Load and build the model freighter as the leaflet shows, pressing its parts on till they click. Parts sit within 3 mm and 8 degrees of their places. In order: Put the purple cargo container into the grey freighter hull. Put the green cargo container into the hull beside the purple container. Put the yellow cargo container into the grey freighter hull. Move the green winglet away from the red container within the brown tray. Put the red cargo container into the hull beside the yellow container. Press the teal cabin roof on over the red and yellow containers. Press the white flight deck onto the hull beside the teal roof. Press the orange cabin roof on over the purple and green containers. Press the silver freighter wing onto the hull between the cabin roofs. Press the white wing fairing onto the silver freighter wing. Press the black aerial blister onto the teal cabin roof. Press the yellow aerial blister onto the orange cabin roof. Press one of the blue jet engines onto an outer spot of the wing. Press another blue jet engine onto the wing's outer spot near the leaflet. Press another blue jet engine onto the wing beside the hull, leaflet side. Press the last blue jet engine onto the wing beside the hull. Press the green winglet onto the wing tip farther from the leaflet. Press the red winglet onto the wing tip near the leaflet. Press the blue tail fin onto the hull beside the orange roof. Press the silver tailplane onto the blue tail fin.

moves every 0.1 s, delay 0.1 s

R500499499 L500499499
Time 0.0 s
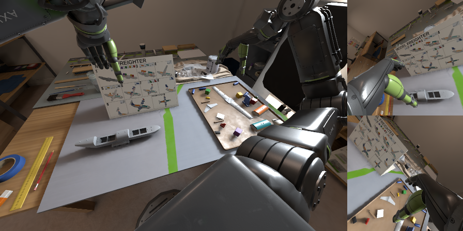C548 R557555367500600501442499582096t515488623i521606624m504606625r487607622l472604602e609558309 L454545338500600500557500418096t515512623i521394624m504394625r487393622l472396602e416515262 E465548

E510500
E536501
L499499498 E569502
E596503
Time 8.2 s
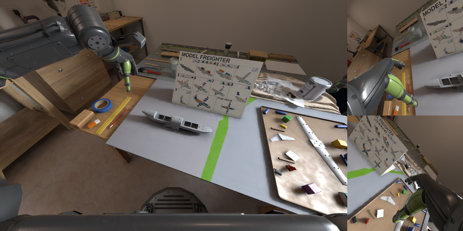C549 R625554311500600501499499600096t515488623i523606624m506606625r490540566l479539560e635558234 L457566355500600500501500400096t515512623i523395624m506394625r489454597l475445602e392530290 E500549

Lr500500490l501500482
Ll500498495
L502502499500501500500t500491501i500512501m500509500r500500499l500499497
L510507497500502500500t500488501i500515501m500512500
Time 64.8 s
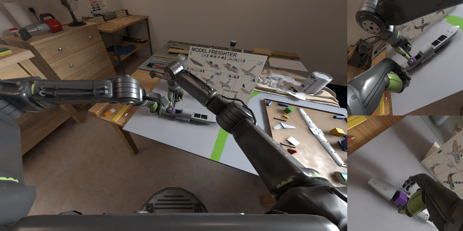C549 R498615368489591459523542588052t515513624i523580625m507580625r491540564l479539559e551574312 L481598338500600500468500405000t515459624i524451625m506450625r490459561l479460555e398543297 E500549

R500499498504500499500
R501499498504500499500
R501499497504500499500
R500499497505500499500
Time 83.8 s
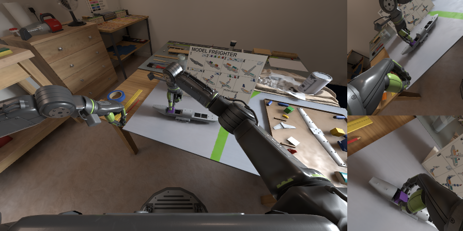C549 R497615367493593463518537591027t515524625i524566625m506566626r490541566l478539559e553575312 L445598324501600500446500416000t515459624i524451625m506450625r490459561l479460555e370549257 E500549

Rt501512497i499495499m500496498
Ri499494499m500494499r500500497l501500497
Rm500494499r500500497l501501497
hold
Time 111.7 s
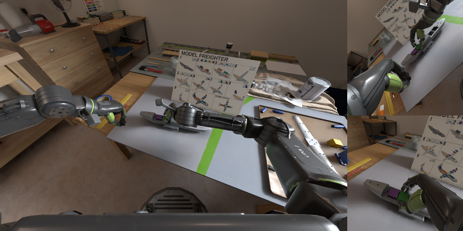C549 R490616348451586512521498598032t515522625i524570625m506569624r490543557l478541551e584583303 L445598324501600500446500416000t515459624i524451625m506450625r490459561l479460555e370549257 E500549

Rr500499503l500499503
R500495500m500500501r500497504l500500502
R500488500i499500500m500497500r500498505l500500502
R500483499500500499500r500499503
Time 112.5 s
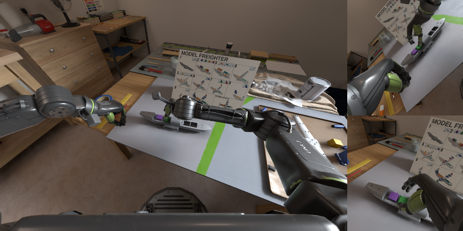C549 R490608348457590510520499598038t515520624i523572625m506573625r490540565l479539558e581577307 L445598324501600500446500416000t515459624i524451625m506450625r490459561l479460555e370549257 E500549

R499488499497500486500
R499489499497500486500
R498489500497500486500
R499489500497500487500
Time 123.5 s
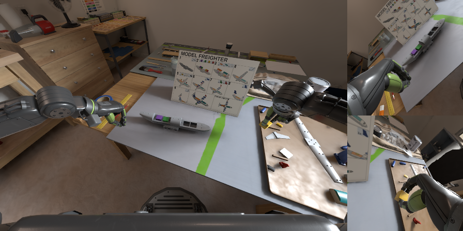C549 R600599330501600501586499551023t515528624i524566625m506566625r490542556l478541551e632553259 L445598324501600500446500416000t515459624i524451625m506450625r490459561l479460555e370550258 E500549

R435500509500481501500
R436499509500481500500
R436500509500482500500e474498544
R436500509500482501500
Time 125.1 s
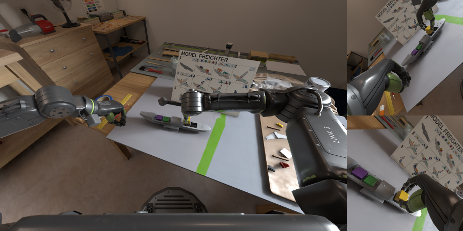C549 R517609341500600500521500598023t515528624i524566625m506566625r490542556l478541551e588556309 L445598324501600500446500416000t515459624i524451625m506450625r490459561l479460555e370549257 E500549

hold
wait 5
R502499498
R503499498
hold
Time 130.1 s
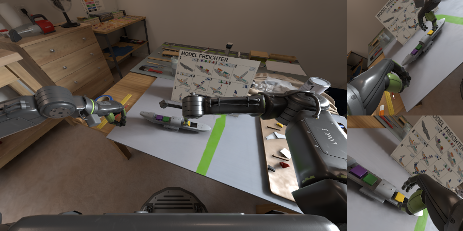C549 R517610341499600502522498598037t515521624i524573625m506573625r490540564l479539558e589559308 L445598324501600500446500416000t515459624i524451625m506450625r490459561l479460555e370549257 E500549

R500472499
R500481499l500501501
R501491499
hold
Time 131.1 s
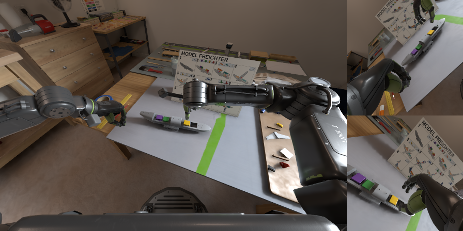C549 R517599341500600502522498598042t515516625i523580627m506567622r490540566l479539559e589553308 L445598324501600500446500416000t515459624i524451625m506450625r490459561l479460555e370549257 E500549

Rt500476497i494521496m501482458
Ri495511497
Rm500498491
Rm500500497
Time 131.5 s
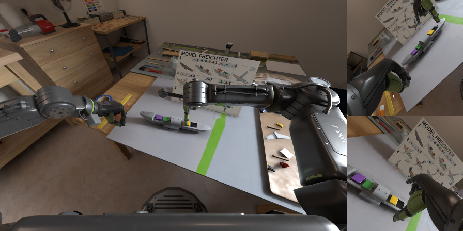C549 R517599341499600502522499598070t515489623i516605624m506543577r490540566l479539559e589553308 L445598324501600500446500416000t515459624i524451625m506450625r490459561l479460555e370549257 E500549

Rm500501498
R506499499500501500500t501516501i500489501
R515499499500504500500i500489502
R529499500500507500500t500514501i500486501e520497490
R543499501500510500500t500512500i500488500e530495484
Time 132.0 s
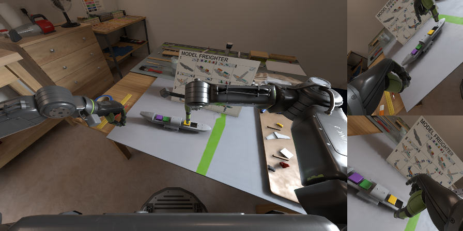C549 R520599341500600502524499597054t516501624i515596625m506544574r490540566l479539559e591553307 L445598324501600500446500416000t515459624i524451625m506450625r490459561l479460555e370549257 E500549

R553499501500513500500t500514500i500490500
R560498501500515500500t500512500i500490500
R563499501500515500500t500510500i500489500
R563499501500515500500t500509500i500489500e537498466
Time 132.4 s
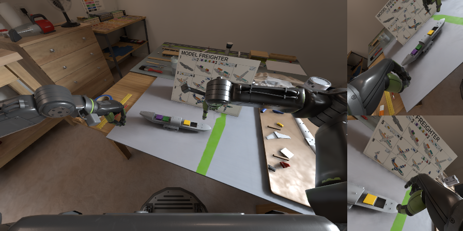C549 R542599342500600502542499591032t515516625i515582626m506544574r490540566l479539559e606552298 L445597324501600500446501416000t515459624i524451625m506450625r490459561l479460555e370549257 E500549

R563499501500515500500t500508500i500487500e531496466
R563499502500515500500t500509500i500487500
R562499502500515500500t500502499i500497499
R563499501500516500500t500506498i500493498m500500499r500500499l500500499
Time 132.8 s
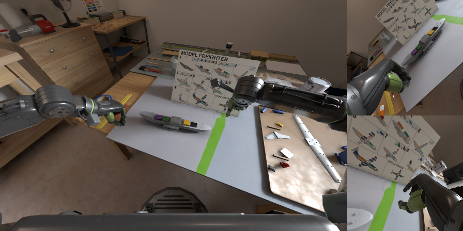C549 R569599344499600502561499579014t515526625i515566626m506544574r490540566l479539559e620552283 L445597324501600500446500416000t515459624i524451625m506450625r490459561l479460555e370549257 E500549

R563499499500516499500t500504500i500497500m500499500r500500501l500499500
R562500497500516499500t500502501m500499500r500500501
R562499495500516500500t500501501e513497473
R562499492500516500500t500502499i501497499m500501500l501500500e510496475
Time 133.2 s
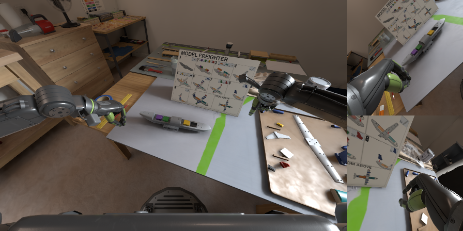C549 R597599344500600501579499562006t515531624i515562625m506543574r490540566l478539559e628552269 L445597324501600500446500416000t515459624i524451625m506450625r490459561l479460555e370549257 E500549

R561499490500517500500t500508498i501491498m500501498r500501498l501501498
R561499487500518499500t500501500i499500500m500501500r500501500l500501500
R560499484500518499500i499503501m500500501l500500501
R559499481500518499500r500500501
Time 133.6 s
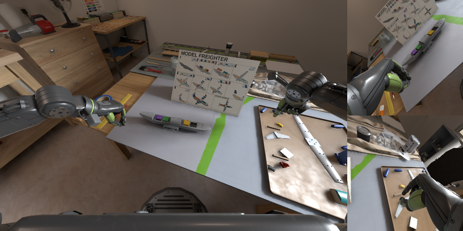C549 R625599340499600501592500540000t515535623i516556624m506544573r490540565l479539558e632552258 L445598324501600500446500416000t515459624i524451625m506450625r490459561l479460555e370549258 E500549

R558499479500518500500
R557499476500519500500
R556498473499519499500
R554498470499519499500
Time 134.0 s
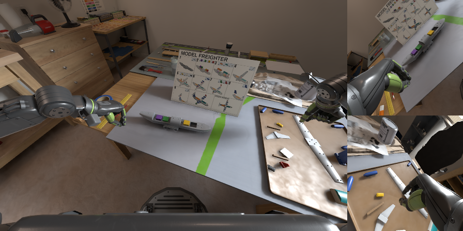C549 R651599331499600501599501512004t515533624i516560626m506544575r490541566l479539560e634552250 L445598324501600500446500416000t515459624i524451625m506450625r490459561l479460555e370549258 E500549

R552499468500519499500
R552499467500519499500
R552498466500518499500
R551498465500519499500
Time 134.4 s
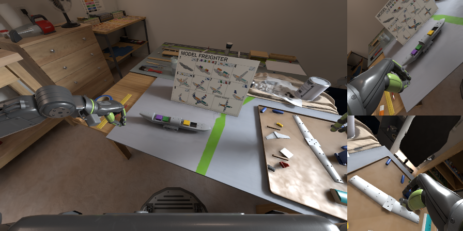C549 R675599317499600500599501483004t515533624i515560626m506544575r490541566l479539560e634552246 L445597324501600500446500416000t515459624i524451625m506450625r490459561l479460555e370549258 E500549

R551498466500519499500
R550499467499518499500
R542505472499516499500
R529517481500511499500
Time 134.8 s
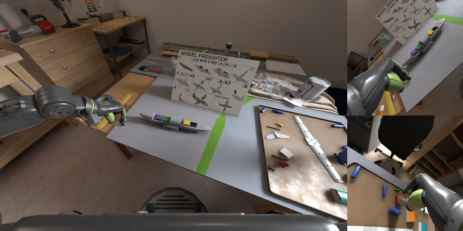C549 R698599302499600500590501456004t515533624i515560626m506544575r490541566l479539560e634552248 L445597324501600500446500416000t515459624i524451625m506450625r490459561l479460555e370549258 E500549

R515523490500506499500
R505521497e499502506
R500514500
R499506501
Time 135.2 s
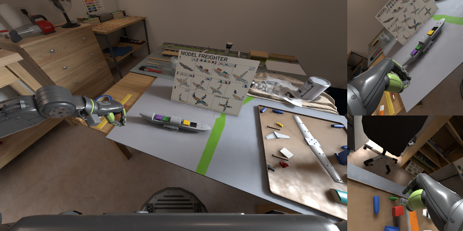C549 R706609296499600500584500446004t515533624i515560626m506544575r490541566l479539560e633554253 L445598324501600500446500416000t515459624i524451625m506450625r490459561l479460555e369549258 E500549

hold
hold
R499498500
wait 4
R498498500
R497498500
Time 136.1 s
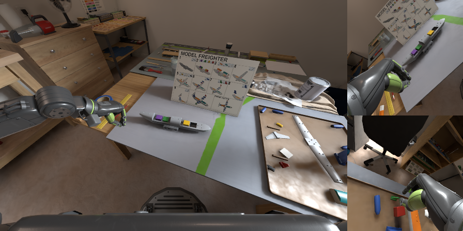C549 R706611296500600500584500446004t515533624i515560626m506544575r490541566l479539560e633554254 L445598324501600500446500416000t515459624i524451625m506450625r490459561l479460555e370549258 E500549

hold
hold
hold
R500503500500497500500
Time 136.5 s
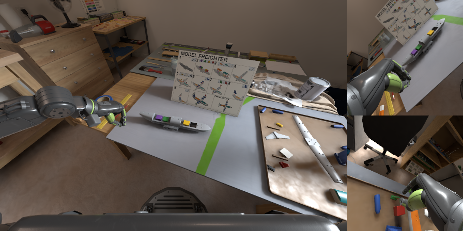C549 R706610297500600500584500447004t515533624i515560626m506544575r490541566l479539560e633554253 L445598324501600500446500416000t515459624i524451625m506450625r490459561l479460555e370549258 E500549

R500507500500493500500
R501510500500491500500
R501512500500490500500
R501514500500491500500
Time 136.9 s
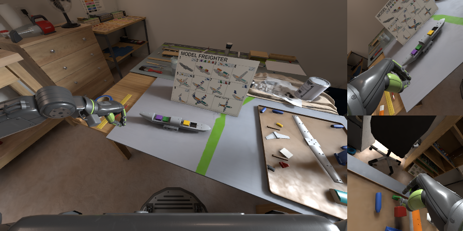C549 R707614297500600500590500456004t515533624i515560626m506544575r490541566l479539560e633554251 L445598324501600500446500416000t515459624i524451625m506450625r490459561l479460555e370549258 E500549

R501515500500494500500
R500514500
R499512500
R499506500
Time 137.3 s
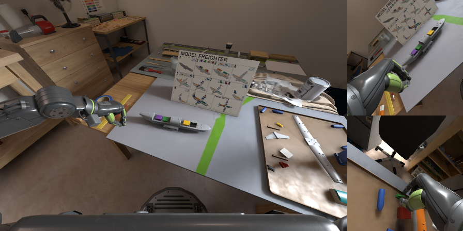C549 R707621297500600499593500463004t515533624i515560626m506544575r490541566l479539560e633555250 L445598324501600500446500416000t515459624i524451625m506450625r490459561l479460555e369549258 E500549

hold
hold
Rt500505500i501495500
hold
Ri501494500
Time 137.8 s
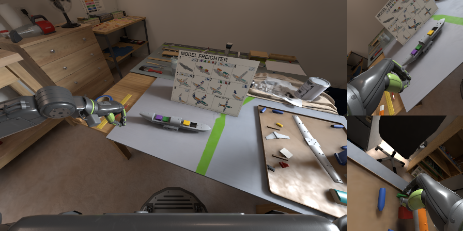C549 R707623297500600499593500462001t515535624i516558626m506544575r490541566l479539560e633556251 L445598324501600500446500416000t515459624i524451625m506450625r490459561l479460555e370549258 E500549

Rt499504500i500494500
Rt499504500
Rt500501500i500497499
Rt501505498i501493497m500500499r500500499l500500499
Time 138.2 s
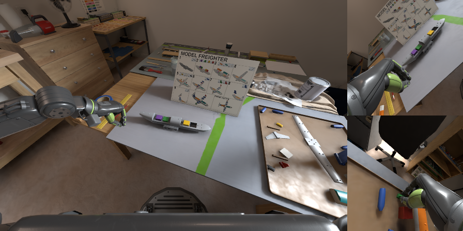C549 R707622297500600500593500462000t515538625i516554626m506544575r490541566l479539560e633556251 L445598324501600500446500416000t515459624i524451625m506450625r490459561l479460555e370549258 E500549

Rt502509496i502490496m500500497r500500497l500500497
Rt502512496i502489496l501500497
R499495500m500500497r500500497l501501497
R499491500i502489496m500500497r500500497l501501497
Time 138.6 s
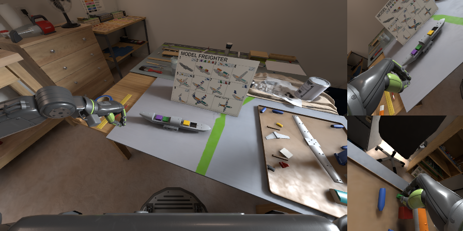C549 R707622297500600499593500462000t515539624i517553626m506544572r490540564l479539557e633556251 L445598324501600500446500416000t515459624i524451625m506450625r490459561l479460555e369549258 E500549

R499487500m500500497r500500497
R499484500t501510496m500500497r500500497l500500498
R500478500
R499473500m500500497r500501497l500500498
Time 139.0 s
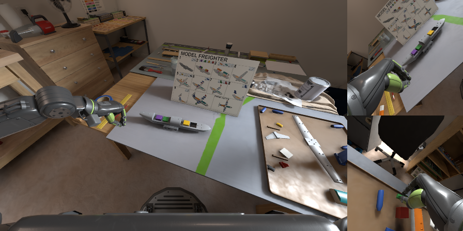C549 R707617297500600500593500462000t515539624i517553626m506544568r490540560l479540554e634555249 L445598324501600500446500416000t515459624i524451625m506450625r490459561l479460555e369549258 E500549

R499475500
R499482499m500500497l500501498
R499490500m500500497r499501498
hold
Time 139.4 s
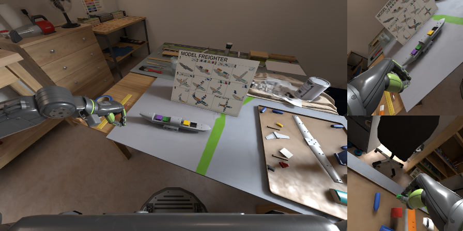C549 R707608297500600500593500462000t515539624i517553626m506544565r490541557l479541552e634553248 L445598324501600500446500416000t515459624i524451625m506450625r490459561l479460555e370549258 E500549

hold
hold
hold
R499491500
R499483500
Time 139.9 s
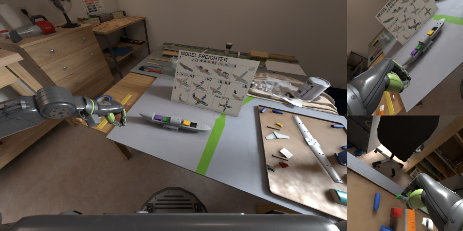C549 R707607297500600499593500462000t515539624i517553626m506544563r490542556l478541551e634553248 L445598324501600500446500416000t515459624i524451625m506450625r490459561l479460555e369549258 E500549

R499480500
R499483500
R499489500t502510497m500501500r500501499l500501500
hold
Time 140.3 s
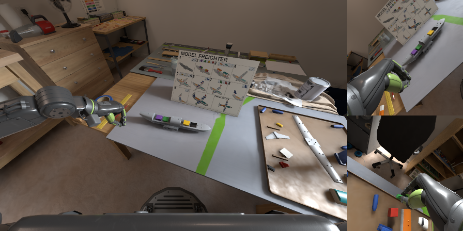C549 R707600297500600500593500462000t515539624i517553626m506544563r490542556l478541551e634552247 L445598324501600500446500416000t515459624i524451625m506450625r490459561l479460555e370549258 E500549

hold
hold
B499496500
B496485499
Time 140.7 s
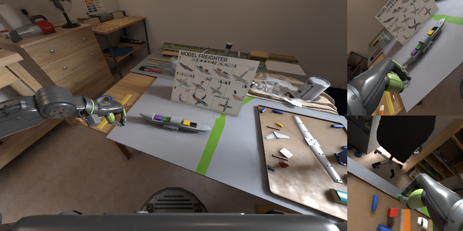C549 R707600297500600500593500462000t515539624i517553626m506545563r490543556l478542551e634552247 L445598324501600500446500416000t515459624i524451625m506450625r490459561l479460555e370549258 E500549

B493473498
B492469497
B494475497
B497487499
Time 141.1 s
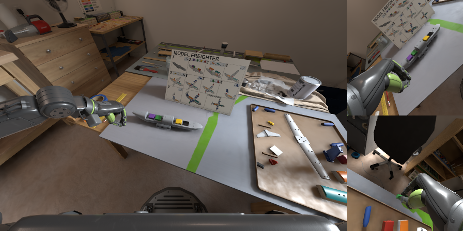C549 R707600297499600500593500462000t515539624i517553626m506545563r490543556l478542551e632552248 L445598324500600500446500416000t515459624i524451625m506450625r490459561l479460555e367549258 E500549

Rt503511497
hold
hold
hold
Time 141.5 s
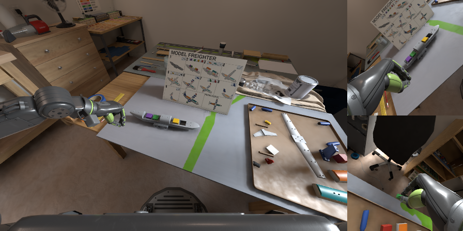C549 R707598297500600500593500463000t516539624i517553626m506545563r490543556l478542551e635552246 L444598324501600500446501416000t515459624i524451625m506450625r490459561l479460555e370550257 E500549

hold
hold
hold
hold
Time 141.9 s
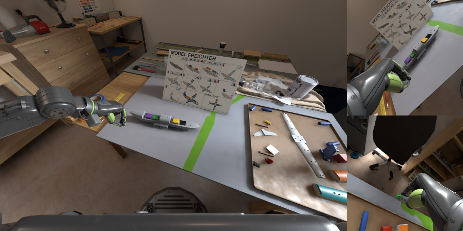C549 R707600297499600499593500462000t516539624i517553626m506545563r490543556l478542551e634552247 L445598324500600500446500416000t515459624i524451625m506450625r490459561l479460555e369549258 E500549

hold
R494499509500500499500
R487499519500500498500
R479499532500500497500
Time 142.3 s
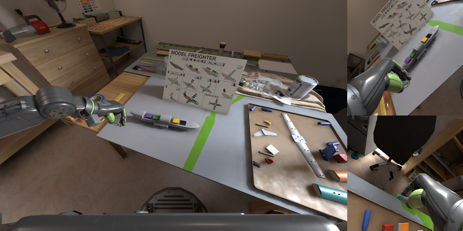C549 R705600300501600500593499462000t516539624i517553626m506545563r490543556l478542551e634552248 L445598324501600500446500416000t515459624i524451625m506450625r490459561l479460555e369550258 E500549

R472499541499500497500
R467501549499499496500
R467504550500499495500
R473515541
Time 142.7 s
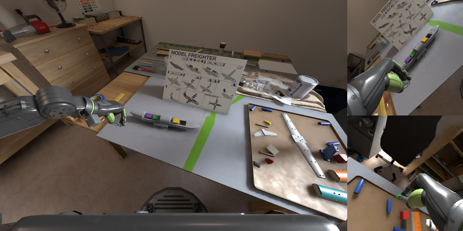C549 R693600318506600499593494463000t516539624i517553626m506545563r490543556l478542551e632553257 L445598324501600500446500416000t515459624i524451625m506450625r490459561l479460555e370549258 E500549

R480525529500500498500
R488530516
R494530507500500499500
R498526502
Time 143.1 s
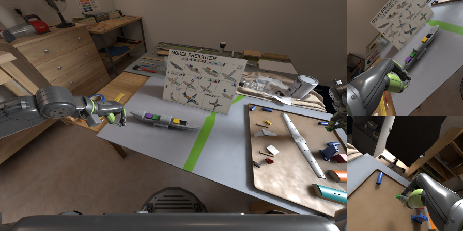C549 R686612329509600499593491463000t516539624i517553626m506545563r490543556l478542551e628558268 L445598324501600500446500416000t515459624i524451625m506450625r490459561l479460555e370549257 E500549

R499520500
R499510499
hold
hold
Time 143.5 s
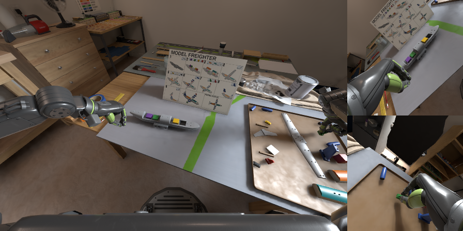C549 R686619330509600499593491463000t516539624i517553626m506545563r490543556l478542551e627561270 L445598324501600500446500416000t515459624i524451625m506450625r490459561l479460555e370549257 E500549

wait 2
R499502500
R499505500
R499506499e500499503
R500505499
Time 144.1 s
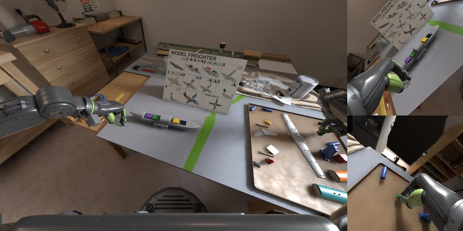C549 R686621330509600499593491463000t516539624i517553626m506545563r490543556l478542551e626562270 L445598324501600500446500416000t515459624i524451625m506450625r490459561l479460555e370549258 E500549

R500502499
Rt502508497i500492497
Rt501503499i500497499
Rt500499500i500501500
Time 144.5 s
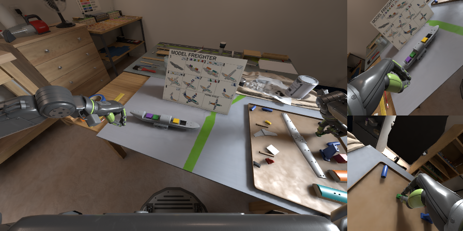C549 R686622330509600499593491463000t516539624i517553626m506545563r490543556l478542551e626561271 L445598324501600500446500416000t515459624i524451625m506450625r490459561l479460555e370549258 E500549

Rt500497500i501503500
Rt500495500i500505500
Rt500493500i499508499m500498503r500500503l501498502
Rt499496500i498506500m500498505r500499504l500499503
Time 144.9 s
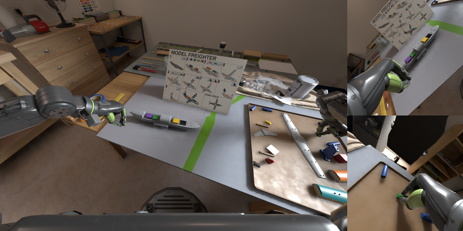C549 R686622330509600499593491463000t516536624i517556626m506545563r490543556l478542551e626561271 L445598324501600500446500416000t515459624i524451625m506450625r490459561l479460555e370549257 E500549

Ri499503500m500499508r500498507l501498506
R500497499r500499504
R500491499m500500504r500501503l500500502
R499484500m500500502r500500502l500500502
